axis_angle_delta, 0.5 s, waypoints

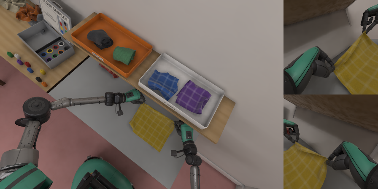R 658 -122 127, 36 51 -78, 73 36 58, 0, tips 15 40 125, 17 50 125, 6 45 63, -10 43 56, -22 42 51. L 659 115 86, 33 -48 -81, -78 35 -52, 0, tips 16 -40 123, 16 -55 124, 7 -45 63, -10 -43 56, -22 -42 51. Base. Camera 322 3 978, 38 15 -91, 58 -81 11

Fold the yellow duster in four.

right position: 1.8 0.0 -0.7; rotation: -0.46 -0.88 -0.12 0.1; thumb: 0.4 3.2 -1.5; index: 0.6 -2.9 -1.6; middle: 0.0 0.0 0.0; ring: -0.1 -0.1 0.1; little: 0.0 0.0 0.0
left position: 1.8 0.0 -0.7; rotation: 0.51 0.83 0.23 8.1; thumb: 0.3 -2.3 -1.1; index: 0.5 2.4 -1.2; middle: 0.0 0.0 0.0; ring: 0.0 0.1 0.0; little: 0.1 0.0 0.1
base: 0.0 0.0 0.0
